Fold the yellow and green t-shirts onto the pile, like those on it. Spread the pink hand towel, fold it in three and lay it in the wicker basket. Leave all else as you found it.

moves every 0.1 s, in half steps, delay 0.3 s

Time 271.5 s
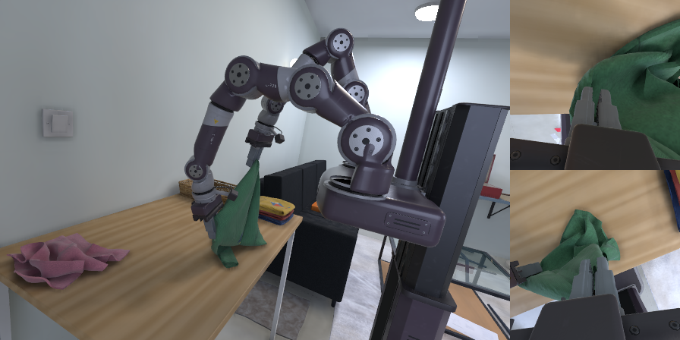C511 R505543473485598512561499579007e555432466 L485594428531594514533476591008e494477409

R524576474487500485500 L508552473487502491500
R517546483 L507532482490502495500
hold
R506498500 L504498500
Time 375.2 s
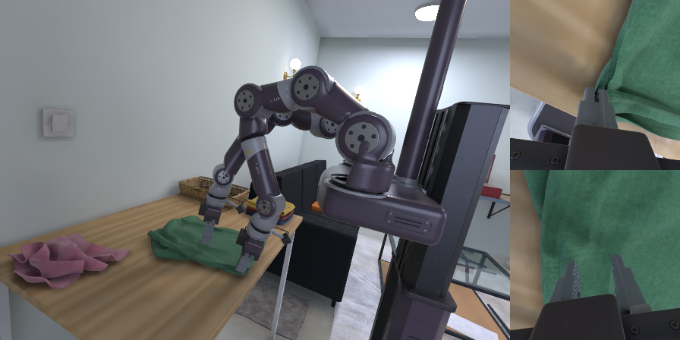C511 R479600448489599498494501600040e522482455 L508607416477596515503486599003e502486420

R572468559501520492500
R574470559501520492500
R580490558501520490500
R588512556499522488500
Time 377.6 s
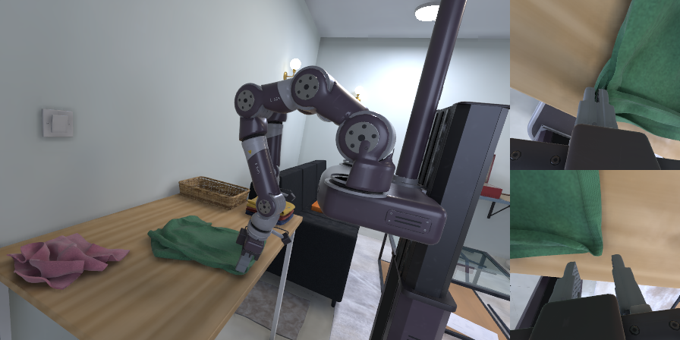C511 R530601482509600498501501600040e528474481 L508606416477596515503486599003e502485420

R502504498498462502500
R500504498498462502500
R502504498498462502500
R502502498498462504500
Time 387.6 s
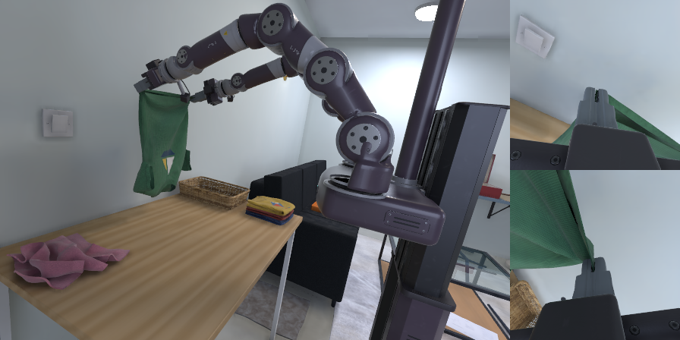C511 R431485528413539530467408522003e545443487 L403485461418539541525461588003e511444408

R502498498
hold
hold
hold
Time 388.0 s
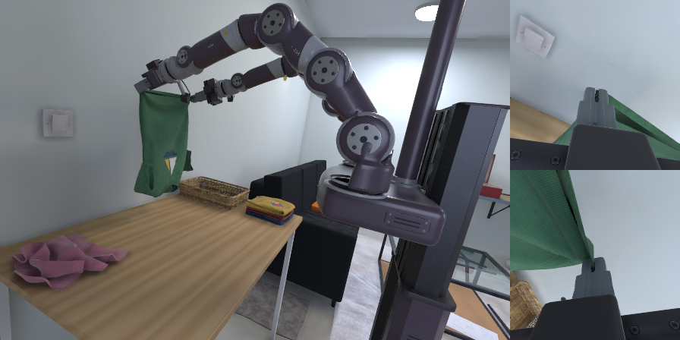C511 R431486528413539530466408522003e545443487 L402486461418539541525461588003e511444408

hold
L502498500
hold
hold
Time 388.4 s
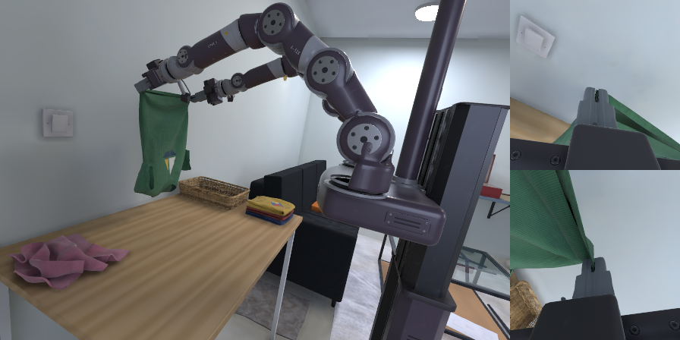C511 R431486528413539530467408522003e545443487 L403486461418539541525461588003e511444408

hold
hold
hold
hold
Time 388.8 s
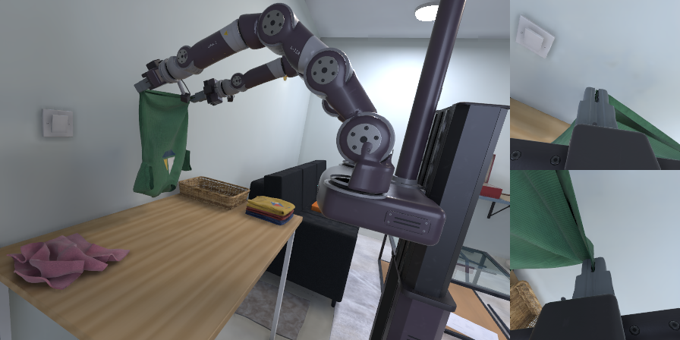C511 R431486528413539530467408522003e545443487 L403486461418539541525461588003e511444408

hold
hold
hold
hold
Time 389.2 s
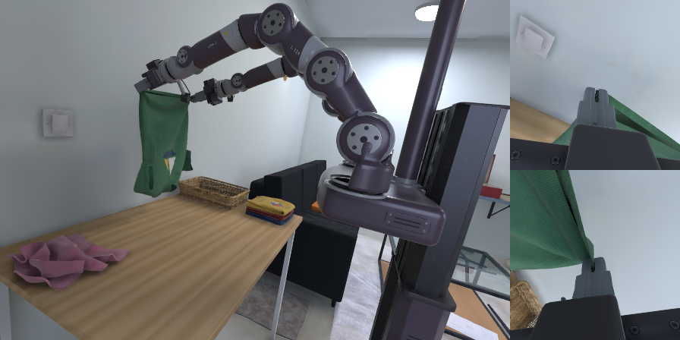C511 R431486528413539530467408522003e545443487 L403486461418539541525461588003e511444408

hold
hold
hold
hold
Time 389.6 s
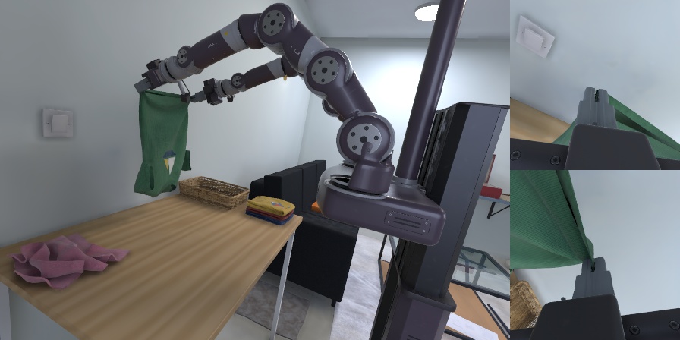C511 R431486528413539530467408522003e545443487 L403486461418539541525461588003e511444408

hold
hold
hold
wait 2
R502502500 L502504500
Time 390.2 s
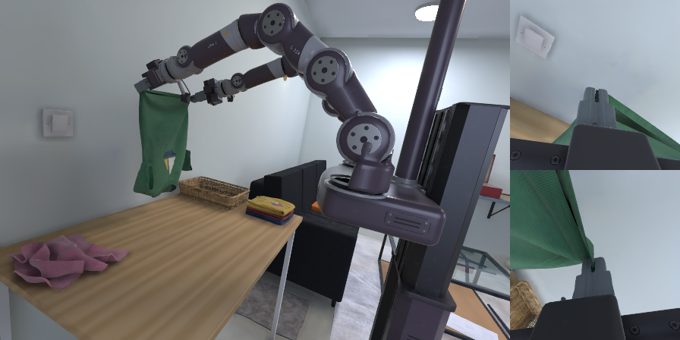C511 R431486528413539530467408522003e545443487 L403486461418539541525461588003e511444408

R492532505498500496500 L492532505498500496500
R483562511497500490500 L483562509495500490500
R487572509495500486500 L488570505493500487500
R502564502495500488500 L500564500493500487500
R514556495497500488500 L512556495495500488500
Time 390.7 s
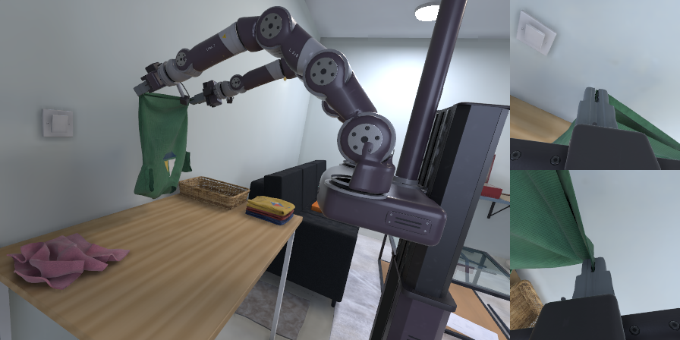C511 R429492529415543530463410523003e541447489 L401492462419543540524461589003e508448409

R521554491497500488500 L521552491495500488500
R529552488495500488500 L529552486495500490500
R539554483495500488500 L539554483495500490500
R546552479495500486500 L548554479495500490500
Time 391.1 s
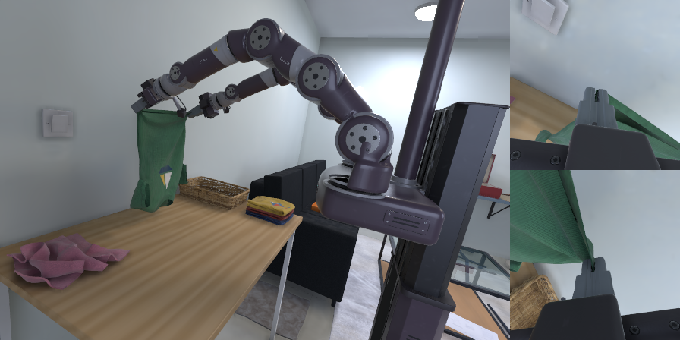C511 R430505529419551529455415526003e539451489 L401505462423552538520463591003e506451411

R550552478495500486500 L550552480495500490500
R550552480495500488500 L550552478495500490500
R550552480495500488500 L550552478495500490500
R548552479495500488500 L548552479495500490500
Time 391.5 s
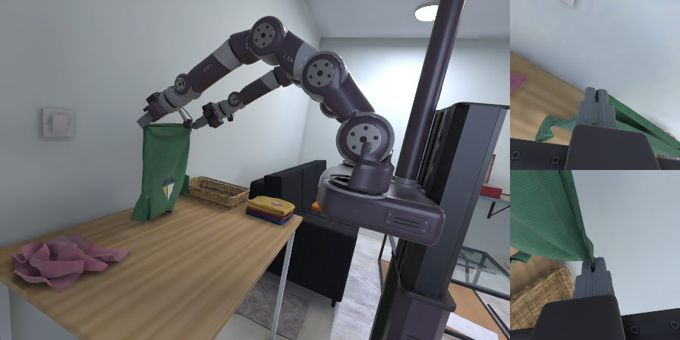C511 R439517525424560526447420529003e540448489 L410517458427558536518465592003e508449410

R550552478495500486500 L548552479495500490500
R550552478495500488500 L550552478497500492500
R552554478497500490500 L552552478497500492500
R552554478497500490500 L552554478497500492500
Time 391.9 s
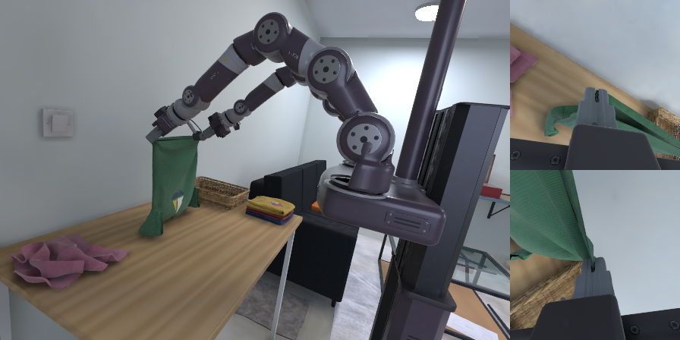C511 R449528521430567524441426532003e542447488 L420528454432565534516467593003e509448409

R554552478497500490500 L552554476497500492500
R552554478497500490500 L552554476496500494500
R552554478497500492500 L552552478496500494500
R552554478495500492500 L552554478497500492500
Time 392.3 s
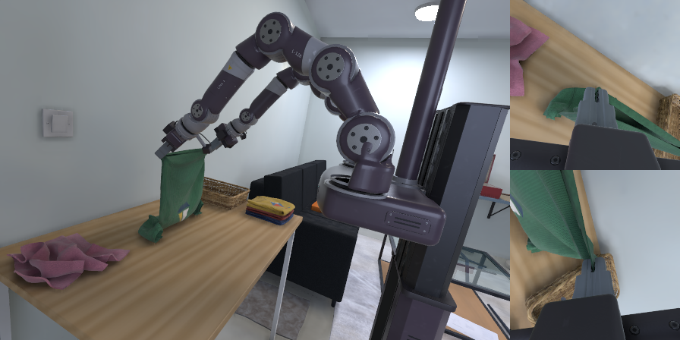C511 R459539516435573522435432534003e542447487 L430540449436569533514468594003e510448409

R552552478495500490500 L552554478497500492500
R554552478497498490500 L552554478496500494500
R554554476497498490500 L552552476496500494500
R554554478497500492500e496510502 L554552476497500492500e487516509
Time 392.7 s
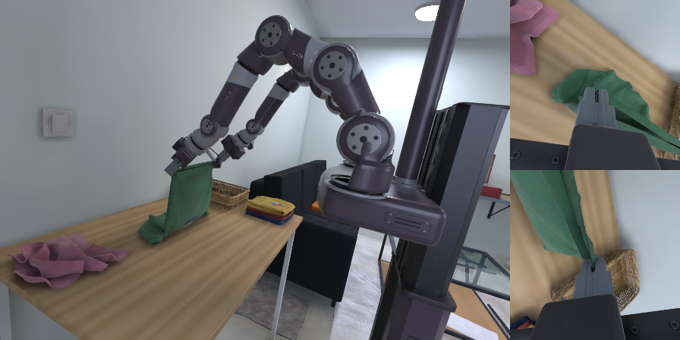C511 R470551512440577520431437536003e541448487 L441551445439573531512470594003e510450409

R552554478497500492500e484522503 L552552478497500492500
R552554478497500492500 L552554478496500494500
R552554478497500492500 L552554478496500494500
R554554478497500492500 L552556476498500494500
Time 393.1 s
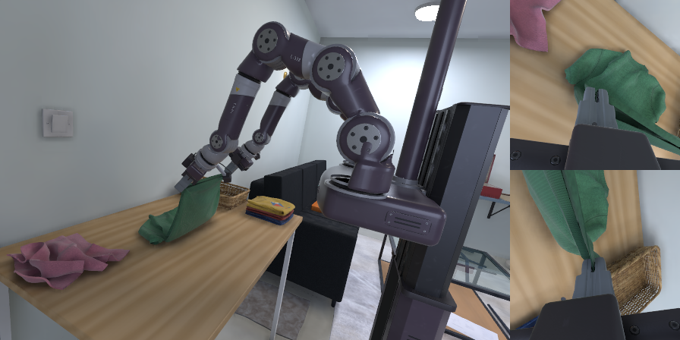C511 R479561508444581518428441536003e540451487 L450561441443576530511471595003e509452410

R554552478496500494500 L552554476498500494500
R554554478496500494500 L552552476496500494500
R554554478499500492500 L552552476496500494500
R552554478499500492500 L552552478496500494500
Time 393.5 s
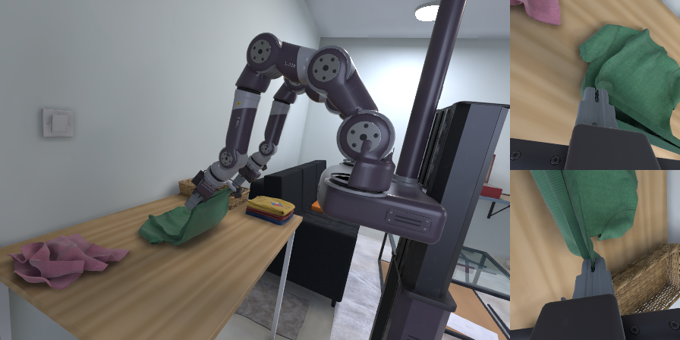C511 R491574503449584516424447538003e536457488 L462574436447580529510472596003e506460413

R552552478496500494500 L552554478496500494500
R556554476497500492500 L554552476498502494500
R558554476497500492500 L558552474498502494500
R558552476497500492500 L558552474497500492500
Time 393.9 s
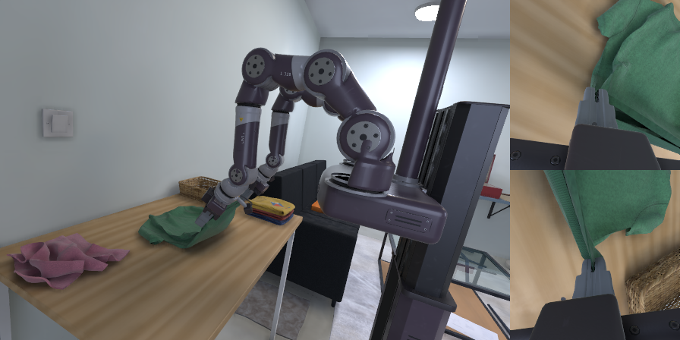C511 R502585498453587514422451539003e532466488 L473585431450583526508474596003e504468415

R558552476497498492500 L558552474497500492500
R558554476497498492500 L558552474496500494500
R558554476497500492500 L558552474498500494500
R560552474497500492500 L556550474498500494500
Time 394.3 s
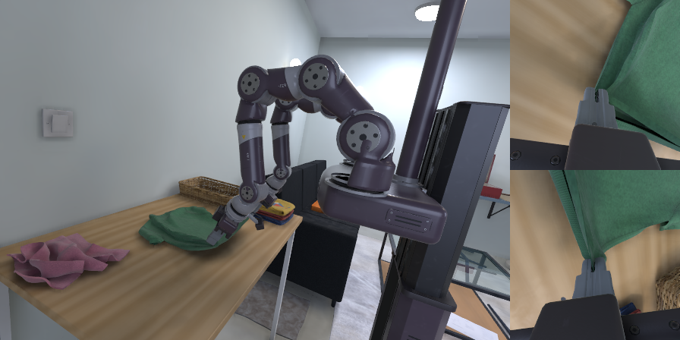C511 R513597493458590512419457540003e529476488 L484597427455586526508475597003e503478417

R556548476496500494500 L554548474496500494500
R535530484498500496500 L535530482
R514510495 L517510493
L504500498500500498500
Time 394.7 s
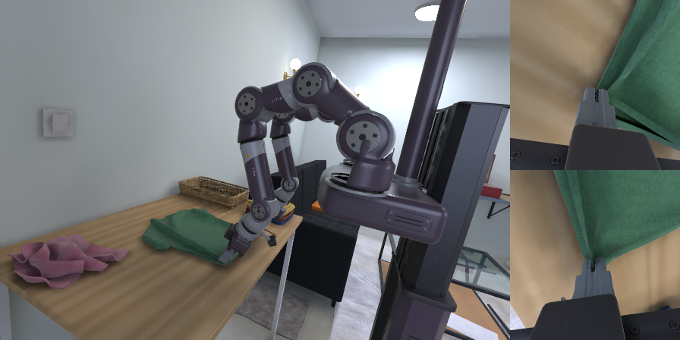C511 R525608488463592510417462540003e528488487 L496608421459588524507477597003e503490418

hold
L500498500
hold
hold
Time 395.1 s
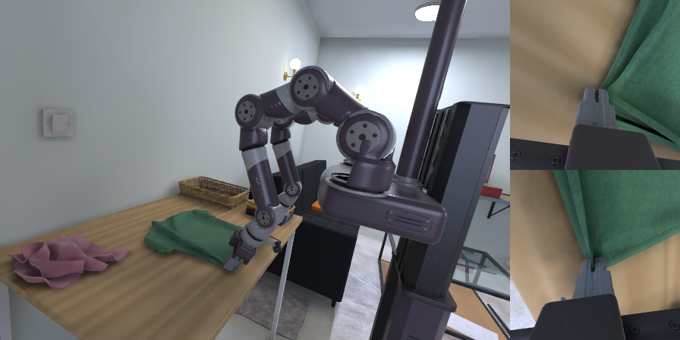C511 R527610488464593510416463540003e528490487 L498609421460588524507477597003e503492418

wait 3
R502500498500500500521 L502498498500500502525
hold
L502498500500500500500
R500498500 L500498500
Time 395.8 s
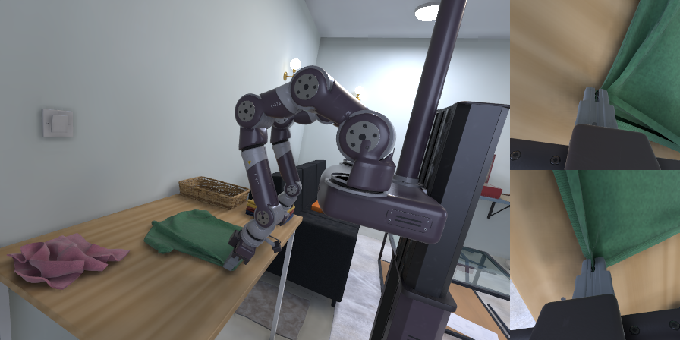C511 R527610488464593510416463540011e528490487 L498609421460588524507477597011e503492418

hold
hold
hold
hold
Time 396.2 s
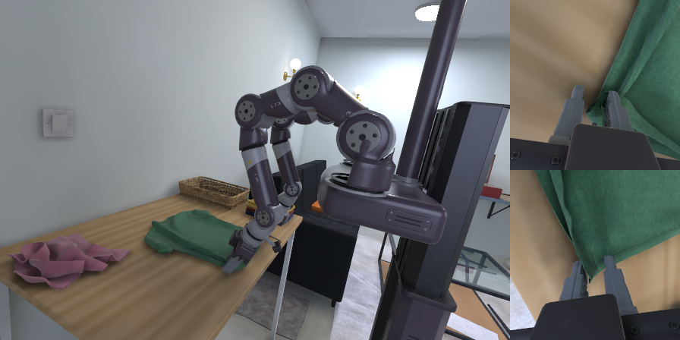C511 R526610488464593510416463540024e528490486 L498609421460588524507477597028e503492418

R514468497500500500517 L510482495500500500506
R523440494500502500500 L517466491
R510444499496514498500 L521460491
R491468507492524493500 L521464493498504498500
R479482515489530491500 L518474505494508494500
R475482516489532491500 L515484515491512491500
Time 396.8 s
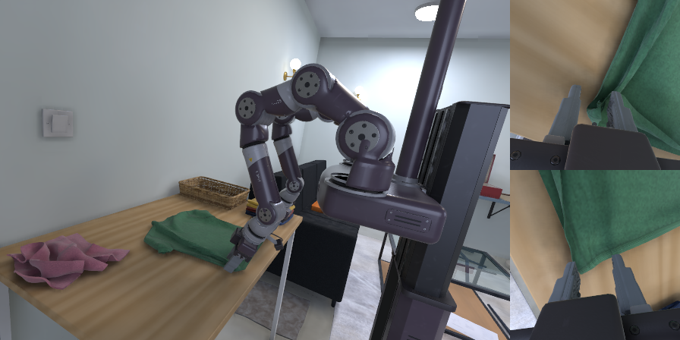C511 R529602487464593510417464542041e529481486 L500605420460588524507477597034e504487418

R475482514491534491500 L517490521489514489500
R477482512491534489500 L517488521489514487500
R479482511489532489500 L517488519489514487500
R477480512489532491500 L517488519489514489500
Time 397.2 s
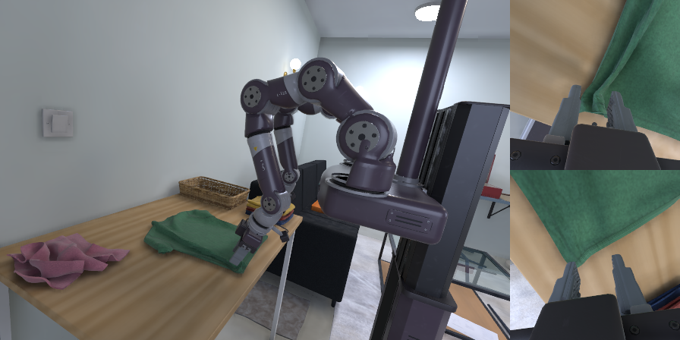C511 R524598490472596510426472562041e530474486 L503600421465591522512481597034e507480421

R475480512491532491500 L517488521489516489500
R477482512491532491500 L517488519489514487500
R477482512491532491500 L515486519489514487500
R477482512491532491500 L515486519489514487500
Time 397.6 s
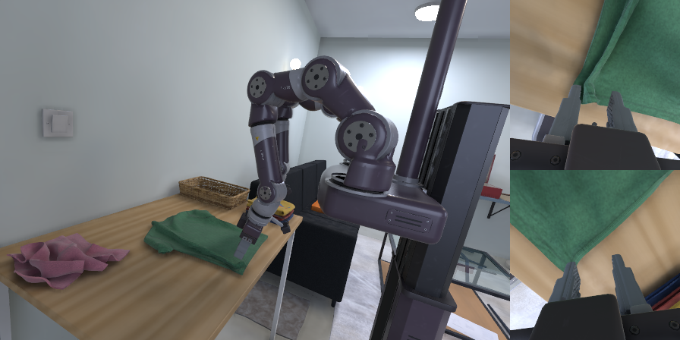C511 R519594493481598508442482579041e531468487 L506598426475595517521488597034e510474425

R477482510491530491500 L517488519489514489500
R477484508489528491500 L515490519491514489500
R481486511492530493500 L515488517491514489500
R483490513496532496500 L515488517491514489500
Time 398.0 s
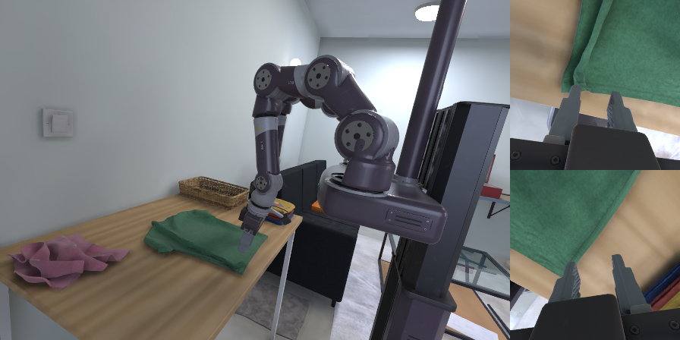C511 R514591495489599505461491592041e532465489 L509595430486598512530493595034e514469429

R483492513500534498500 L517490521493514491500
R483492515500536498500 L521496522494516496500
R483492513500536500500 L522498524498518498500
R481492513498536500500 L522498526498518498500
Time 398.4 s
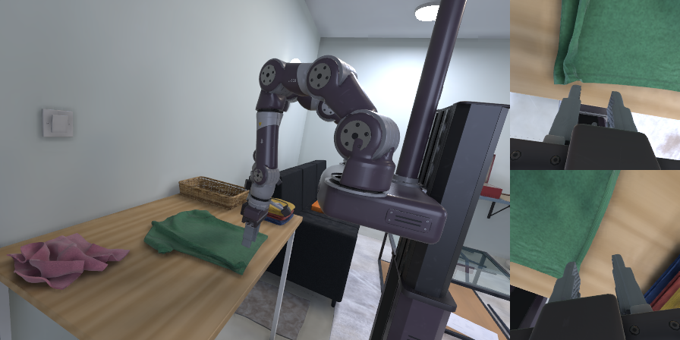C511 R510589498494600501482498598041e531464491 L512593434494600506539497592034e517466431

R481492513498536500500 L522498526498518498500
R481492515498536500500 L522500524498518500500
R481494515498534500500 L520500524500518500500
R483494513498534498500 L520498524498518498500
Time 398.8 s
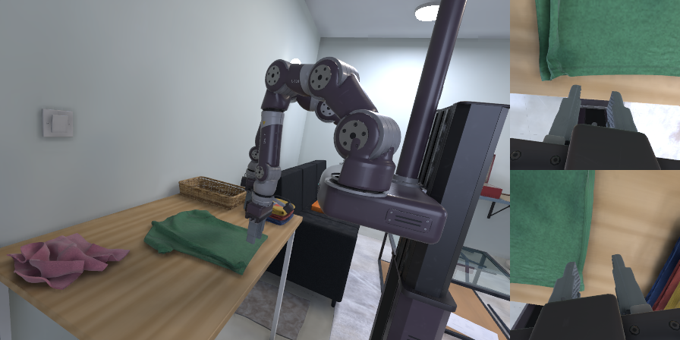C511 R506587501496600502508498600041e531464491 L516593440496600504550498587034e521465435

R483492513498536498500 L522498524498518498500
R481490513500536500500 L522498524498518500500
R481492513500536500500 L522498524500518500500
R481492513498534500500 L520498526500518498500
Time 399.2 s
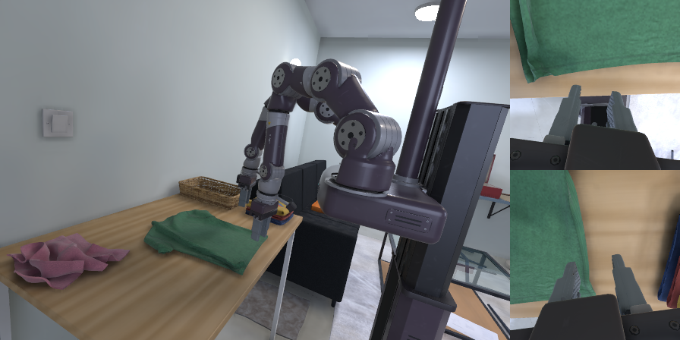C511 R502586504497600502533499595041e531465493 L520593445498600503561499579034e526466439

R481492513498534500500 L520498526498518498500
R483492513498534498500 L520498524498518498500
R483492513498536498500 L522500524498518500500
R481492513498536500500 L522500524498518500500
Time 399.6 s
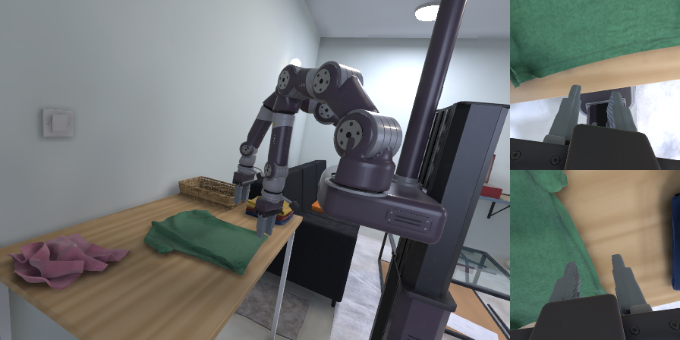C511 R498585507498600502553499585041e530466494 L524593450498600502570499572034e529466442

R481492513498536500500 L522498524498518500500
R483492513498534500500 L520498524498518500500
R487494507500524500500 L517498515500512500500
L508498507500506500500
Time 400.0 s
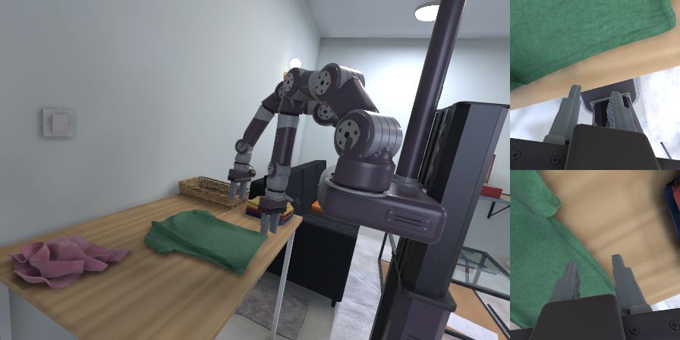C511 R494584511500600500575500566041e530469495 L529593456500600501580500561034e535466445

R498498498500502500500
hold
hold
hold
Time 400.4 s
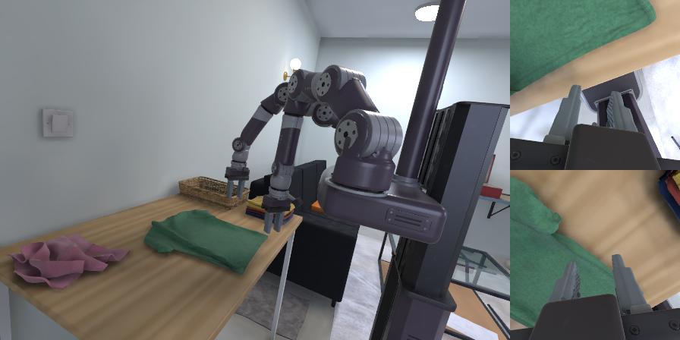C511 R492583512500600500584500555041e530469496 L531593459500600500584500554034e537467446

hold
hold
R502496496 L502500496
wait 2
L500498496
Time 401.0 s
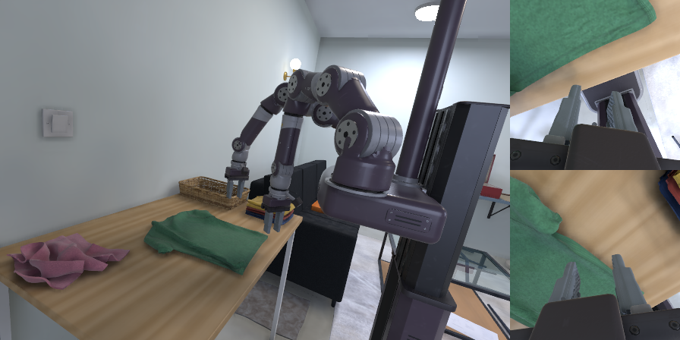C511 R491583512500600500584500555041e530470496 L531593459500600500584500554034e537467446

hold
L500498498 B500500501
B502499509
B505497521
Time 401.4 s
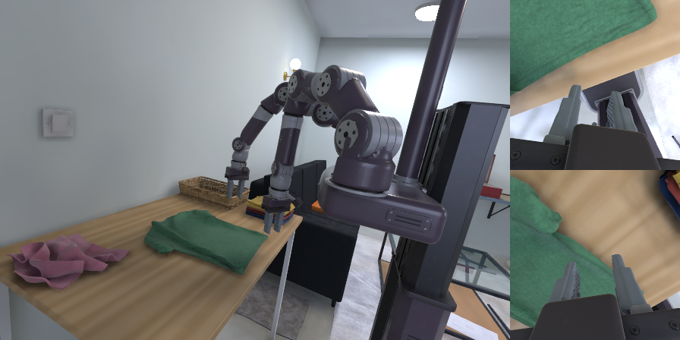C511 R492583512500600500584500555041e530469496 L531593458500600500584500554034e537467446

B508496535
B511495547
B514494558
B517493566
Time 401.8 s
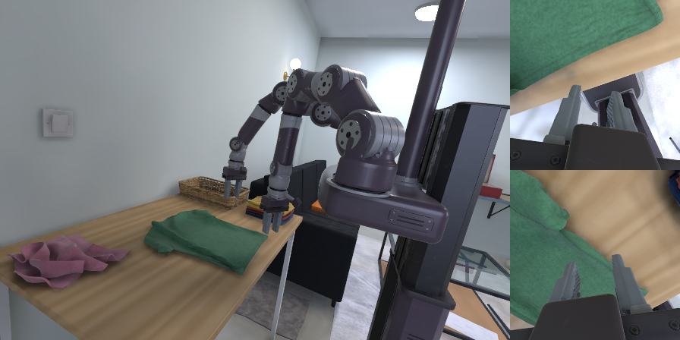C511 R486583508500600500581500559041e524469494 L528593456500600500581500559034e534467444

B518492573
B519492577
B519492579
B519492578
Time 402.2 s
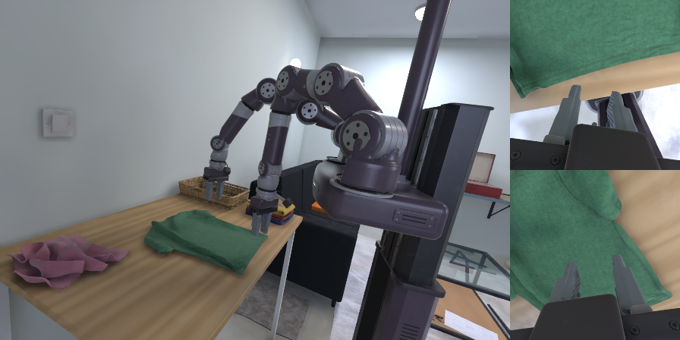C511 R466583491500600500568500573041e507469484 L517593448500600500569500573034e525467438

B518492575
B517493569
B515494561
B512494551
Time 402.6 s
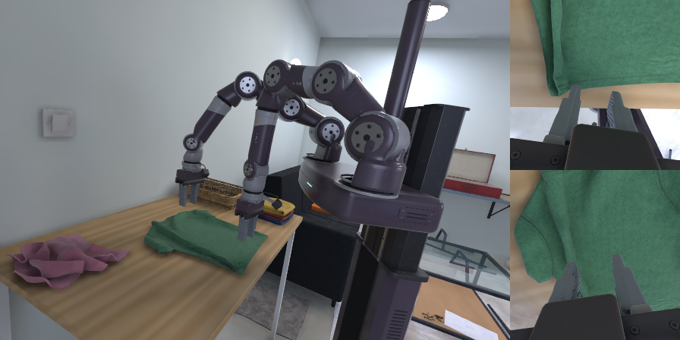C511 R447583466500600500550500586041e488469469 L506593436500600500550500586034e517467428

B509495539
B506497526
B503499513
hold
